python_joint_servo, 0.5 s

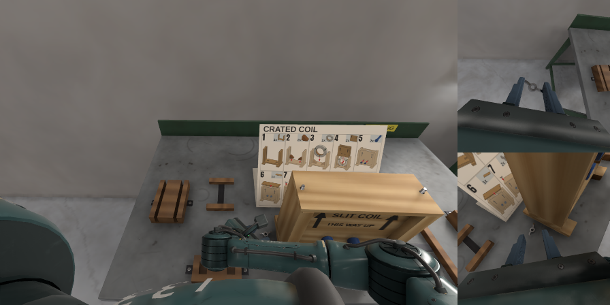R joints 52 -5 -106 83 17 -105 -53, 394 35 96, 62 -35 -70, -49 -87 -1, 34. L joints -4 103 -74 46 34 57 -101, 239 808 268, 64 5 -77, 8 -100 0, 37. Torso joints 484. Base. Head 19 43. Camera 108 28 676, 69 24 -69, 33 -94 0
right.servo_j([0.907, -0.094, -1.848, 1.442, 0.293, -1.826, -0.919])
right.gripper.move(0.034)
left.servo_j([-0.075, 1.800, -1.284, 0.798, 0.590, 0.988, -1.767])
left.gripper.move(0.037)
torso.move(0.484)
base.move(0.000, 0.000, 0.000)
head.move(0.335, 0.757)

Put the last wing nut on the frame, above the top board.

right.servo_j([0.907, -0.094, -1.848, 1.441, 0.293, -1.825, -0.919])
left.servo_j([-0.075, 1.799, -1.284, 0.797, 0.590, 0.989, -1.767])
left.gripper.move(0.027)
base.move(0.006, 0.013, -0.027)
